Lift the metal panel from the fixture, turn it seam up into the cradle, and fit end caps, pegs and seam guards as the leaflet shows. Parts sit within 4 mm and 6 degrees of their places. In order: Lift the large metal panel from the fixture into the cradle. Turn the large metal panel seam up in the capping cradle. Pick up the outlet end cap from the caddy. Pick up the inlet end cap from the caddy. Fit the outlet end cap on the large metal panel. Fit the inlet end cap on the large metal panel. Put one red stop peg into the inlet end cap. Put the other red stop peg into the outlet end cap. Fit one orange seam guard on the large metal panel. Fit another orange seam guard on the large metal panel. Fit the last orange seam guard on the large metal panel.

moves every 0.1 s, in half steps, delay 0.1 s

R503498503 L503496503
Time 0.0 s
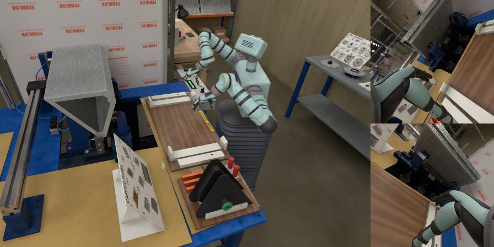C538 R520701611500600500400500496080t513490603i518589604m503590605e543646686 L536688521500600500600500504080t513510603i518411604m503411605e611680483

R503504503 L503502503
R501516501e503506497 L500516503e500516500
R500532503e503514494 L499530501e497532500
R499544501e499526496 L499544501e493546498
R499546501499500499500e495530494 L500548503499500499500e494552497
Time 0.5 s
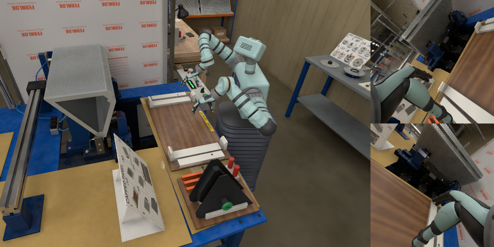C538 R520707611500600500400500496080t513490603i518589604m503590605e543648686 L535694521500600500600500504080t513510603i518411604m503411605e611684483

R500542503e493532495 L501542501e493550498
R503534503e494530497 L503534503e493546498
R506532503e494532497 L504532504e492544500
R503536503e492536497 L504534502e492550500
R503536503e492536497 L504536502e490552498
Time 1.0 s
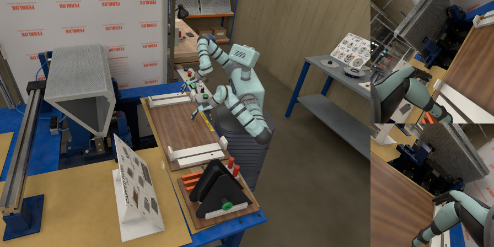C538 R520719611501600500400501496080t513490603i518589604m503590605e542656685 L535706521501600500600499504080t513510603i518411604m503411605e609697482

R504534502e493532495 L503534503e493548498
R504526502501500501500e496528496 L506526503e492542500
R506510503e501518499 L507510502501500501500e494530500
Re503504500 L506498503
R506494503 L506494503
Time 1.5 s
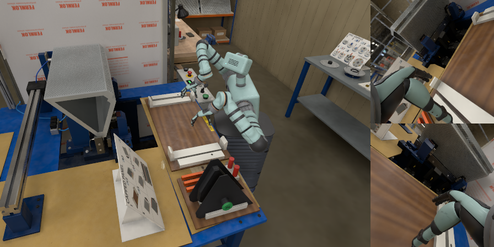C538 R520726611500600500400500496080t513490603i518589604m503590605e541664685 L535714521500600501600500504080t513510603i518411604m503411605e607710482

hold
hold
hold
B503498504
B513494515
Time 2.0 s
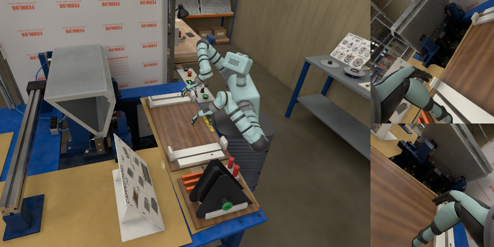C538 R520726611500600500400500496080t513490603i518589604m503590605e541663685 L536713521500600500600500504080t513510603i518411604m503411605e607709482

B527488529
B539483541
R486504505499500499500 L485500508499500499500 B547480550
L490500504 B551479555
B551479555
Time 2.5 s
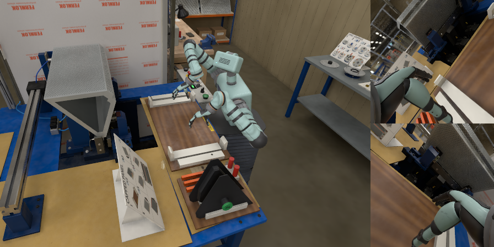C538 R502726604500600500402500482080t513490603i518589604m503590605e517664681 L531713517500600500598500518080t513510603i518411604m503411605e607709487

B546481549
B536484539
B523489526
B510496511
hold
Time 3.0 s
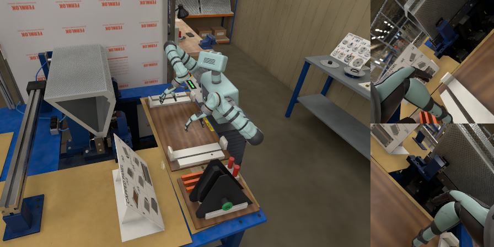C538 R485726593501600500405501467080t513490603i518589604m503590605e486663670 L526714512500600500595500532080t513510603i518411604m503411605e607710494

hold
hold
hold
hold
hold
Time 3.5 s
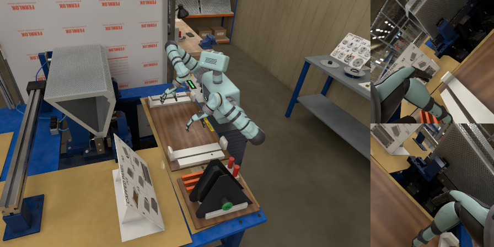C538 R486726593500600500405501468080t513490603i518589604m503590605e485664670 L527713511500600500595500532080t513510603i518411604m503411605e606709494

hold
hold
hold
hold
Lt515493502i501494498m500497500
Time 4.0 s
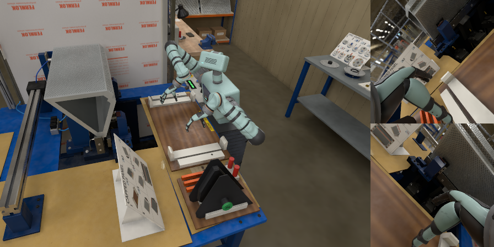C538 R486726593500600500405500468080t513490603i518589604m503590605e485664670 L527713511500600500595500532080t513510603i518411604m503411605e606710494

Lt540468497i502483491m500486497
Lt549442483i503476485m500477493
Lt531425466i504475480m500472487
Lt500432462m500478487
Lt484457475
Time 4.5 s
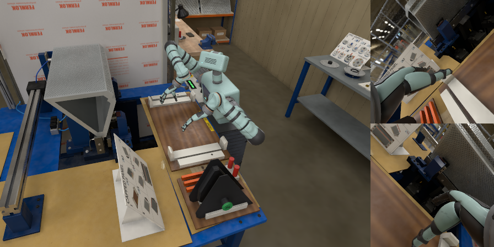C538 R486726593500600500405500468080t513490603i518589604m503590605e485664670 L527713511500600500595500532048t568445581i521386589m503383596e606709494

Lt485481490i500497496m500493493
Lt491493498i500504503m500499499
Lt497499500i498523510m500515509
Lt501502502i498540506m501538512
Li498541496m501548504
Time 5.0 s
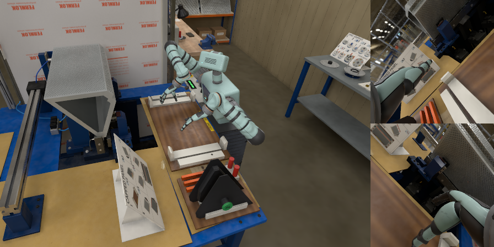C538 R486726593500600500405500468080t513490603i518589604m503590605e485664670 L527713511500600500595500532012t551416565i521398596m503384596e606709494

Lt503503501m501537495
Lt504503500
Lt502502501i500503498m500506496
hold
hold
Rt515507502i501506498m500503500
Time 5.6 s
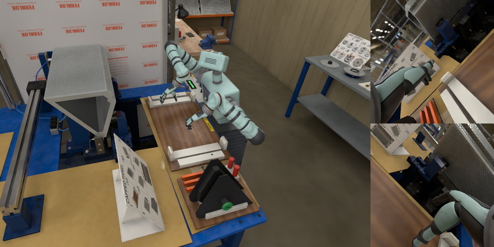C538 R486726593500600500405500468080t513490603i518589604m503590605e485664670 L527713511500600500595500532000t554419567i519432588m504429593e606709494

Rt540533497i502517491m500513497
Rt549558483i503524485m500523493
Rt531574466i504525480m500529487
Rt497569462m500522487
Rt483545473
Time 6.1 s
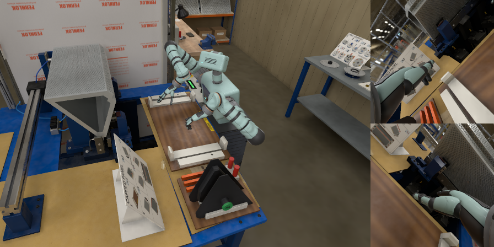C538 R486726593500600500405500468049t566554582i521614589m503618596e485664670 L527713511500600500595500532000t554419567i519432588m504429593e606709494

Rt488518488i500503497m500508492
Rt494505497i500496503m500502497
Rt500500501i498477510m501486508
Rt502497503i498459507m501462513
Rt501497503i498459497m501453505
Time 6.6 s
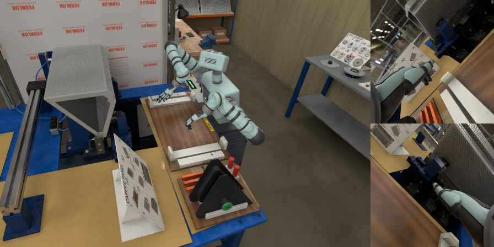C538 R486726593500600500405500468013t552584564i521602594m504617594e485664670 L527713511500600500595500532000t554419567i519432588m504429593e606709494

Rm500462496
Rt500499501
Rt501499501i500497498
Rt502498500m500498499
R500498503499500499500i500499500 L500494503500500503500
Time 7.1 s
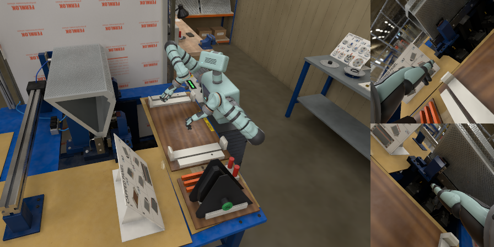C538 R486726593500600500405500468000t553581567i519568588m504571594e485664670 L527713511500600500595500532000t554419567i519432588m504429593e606709494

R487504498495498494500 L489484497501506513500
R473512495492496488500 L475472490503512524500
R462518491488496484500 L458460484505516538500
R455522489484494479500 L444450478505522553500
R447526489481492477500 L433444474499528558500
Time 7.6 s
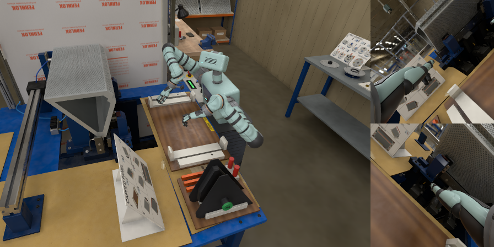C538 R480729590511599493407508465000t554580567i519567588m504571594e480669673 L519707508477597504595521523000t554419567i519432588m504429593e605714494

R440528487479492474500 L423442475490532558500
R434526490471492475500 L416452482470532547500
R429520494466494477500 L414464492452530533500e441504489
R429512500461494478500 L421474502441526521500
R432508503458496481500 L429482505433520513500
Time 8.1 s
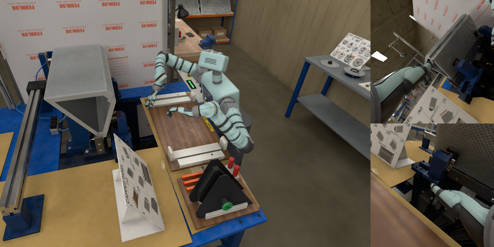C538 R462736586535589471413519454000t554580567i519567588m504571594e470688684 L495694503442581495581557484000t554419567i519432588m504429593e593722491

R437500506457498488500 L437488509430514507500
R442490510454502494500e496540525 L444494510430512504500e455468498
R447482516453504496500e501562545 L451496509431512501500e448486502
R448476520453506499500 L454496509429514500500
R448474523453508502500 L456496511429514500500
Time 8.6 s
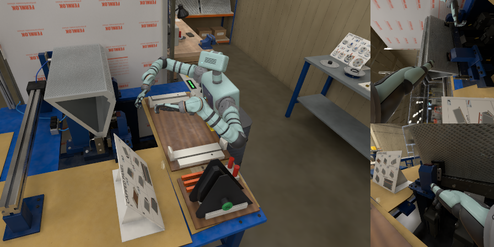C538 R446734587542567439415506448000t554580567i519567588m504571594e469706696 L478692503436562455574534441000t554419567i519432588m504429593e581712490

R451468523453508502500 L463494510431514501500
R454460526455510504500 L470492509432514503500
R456454529456512508500 L474492507432516503500
R458450531457514509500 L480492508432516503500
R458448531457516509500 L483490508432516503500
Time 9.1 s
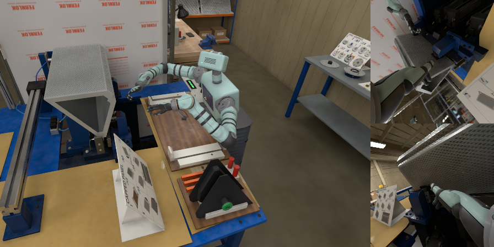C538 R431724594532538413411482459000t554580567i519567588m504571594e471721706 L468690504427523435564487424000t554419567i519432588m504429593e570714490

R459444532457516512500 L486490505432518503500
R459444535457518512500 L490490504433518501500e490514501
R461446538460520510500 L490490504433518501500
R461448544463522510500 L490488504432518500500
R464452549464524508500 L488488505431514498500
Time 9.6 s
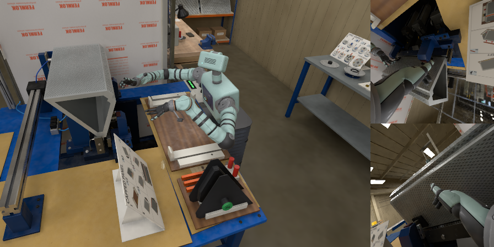C538 R418709603513505401409462486000t554580567i519567588m504571594e474735707 L463687505417483447552441438000t554419567i519432588m504429593e567716491

R465456554464524508500 L487490506431508498500
R465458556467524508500e511544485 L484492509432504497500
R465464559470526506500e507526493 L481496512431500495500
R470470562473526503500 L478498515431494495500
R472476567474528502500 L477500519432488494500
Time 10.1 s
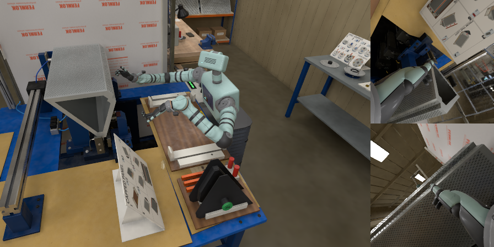C538 R406698619490476403412456519000t554580567i519567588m504571594e477743707 L458685508413458472546413486000t554419567i519432588m504429593e564715491

R470478568476528500500 L474500521432482494500
R471480569477526499500 L472502523434478496500
R473484571480528499500 L471506524436474496500
R474488572480528499500 L471508524438470497500
R476488571482528498500 L471508524439468499500
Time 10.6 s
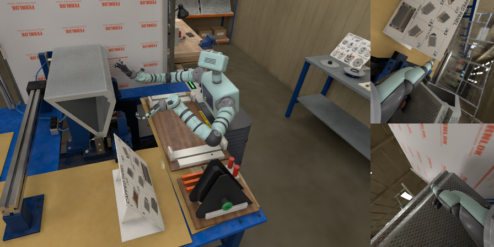C538 R397694639466459416422463550000t554580567i519567588m504571594e479745711 L449686514415450485537422550000t554419567i519432588m504429593e551716495

R476488571482526495500 L469508526439468499500
R476490571483526496500 L469506526439468499500
R477490570483526496500 L471506524439470499500
R480490564483524496500 L469508523438470497500
R482490557485522498500 L471508521439470499500
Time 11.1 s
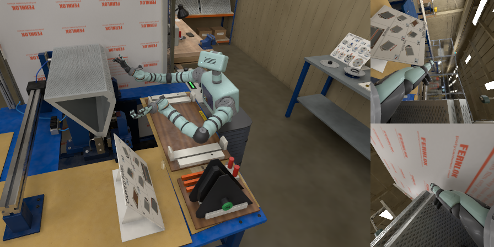C538 R388692660445448434436476572000t554580567i519567588m504571594e481747712 L440688521417444492514467593000t554419567i519432588m504429593e535720504

R484492547487520498500 L475508520445472499500
R487492539490516498500 L478506517450474499500
R491492532493514498500e495506483 L484504512462480500500
R493494525493512498500 L490502509475488499500
R498494513 L498498504487494498500
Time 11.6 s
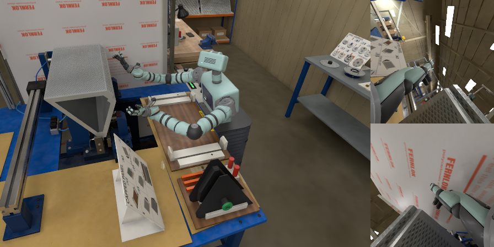C538 R383691673435444449448484584000t554580567i519567588m504571594e480748710 L433691526418443499490512599000t554419567i519432588m504429593e527720511

L503498500
hold
hold
R503496500
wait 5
R507492499 L504494499
hold
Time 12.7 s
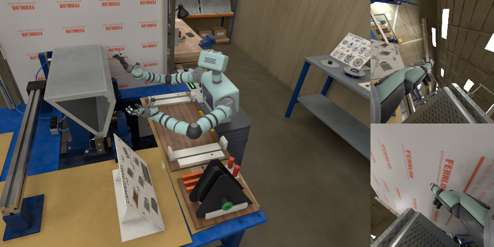C538 R383691674434443451449485585000t554580567i519567588m504571594e480749709 L433691527417444499489516598000t554419567i519432588m504429593e526719512

hold
hold
R485488492 L485490492
R464480484501500499500 L464482487
R445474475 L444476480501502499500
